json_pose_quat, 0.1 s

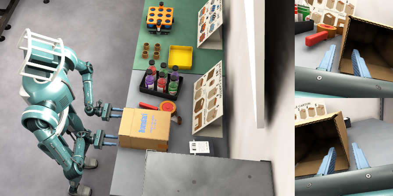R 387 -109 925, 100 -1 -2, -1 -100 1, 36. L 395 95 922, 100 -1 0, -1 -100 2, 36. Base. Camera 721 -1047 2703, -8 58 -81, 99 11 -2
{"right": {"position": [0.387, -0.109, 0.925], "rotation": [0.007, 0.713, 0.002, 0.701], "gripper": 0.036}, "left": {"position": [0.395, 0.095, 0.922], "rotation": [0.009, 0.706, 0.002, 0.709], "gripper": 0.036}, "base": [0.000, 0.000, 0.000]}

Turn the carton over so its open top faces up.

{"right": {"position": [0.413, -0.109, 0.924], "rotation": [0.009, 0.714, 0.000, 0.700]}, "left": {"position": [0.422, 0.095, 0.922], "rotation": [0.011, 0.706, 0.000, 0.708]}}
